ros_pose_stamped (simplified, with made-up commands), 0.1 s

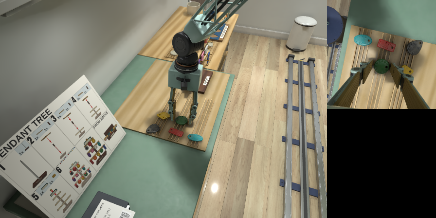R 837 -49 892, -3 9 -100, 96 29 0, 64. Base. Camera 479 644 1656, 40 -61 -68, -84 -55 0
pose: {position: {x: 0.8370, y: -0.0491, z: 0.8922}, orientation: {x: -0.594, y: -0.803, z: -0.026, w: 0.037}}
gripper: {position: 0.0638}
base: {forward: 0.0000, left: 0.0000, turn_left: 0.000}

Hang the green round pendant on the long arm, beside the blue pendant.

pose: {position: {x: 0.8371, y: -0.0486, z: 0.8886}, orientation: {x: -0.594, y: -0.804, z: -0.026, w: 0.036}}
base: {forward: 0.0000, left: -0.0002, turn_left: 0.000}
